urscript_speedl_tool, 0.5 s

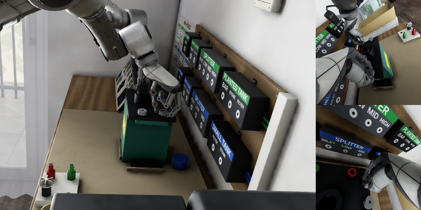R 74 399 864, 0 100 1, 93 0 -36, 19, tips 16 32 134, 26 68 135, 6 67 134, -11 46 60. L -14 398 1046, 1 100 2, -49 -1 87, 20, tips 15 -31 134, 26 -67 136, 6 -67 135, -11 -44 67. Base. Camera 623, 6 40 91, 99 -14 0

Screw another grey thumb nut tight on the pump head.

speedl(in_tool([0.001, 0.000, 0.000, 0.01, 0.00, 1.83]), a=5) # right
rq_move(247) # right
set_thumb([0.000, 0.000, 0.001]) # right
set_index([-0.001, 0.002, 0.002]) # right
set_middle([0.000, 0.000, 0.000]) # right
set_ring([0.000, 0.000, 0.000]) # right
speedl(in_tool([0.000, 0.003, 0.001, 0.02, 0.01, 1.85]), a=5) # left
rq_move(244) # left
set_thumb([0.001, 0.000, -0.002]) # left
set_index([0.000, 0.004, -0.003]) # left
set_middle([0.000, 0.003, -0.003]) # left
set_ring([0.000, -0.002, -0.005]) # left
set_base([0.000, 0.000, 0.000])
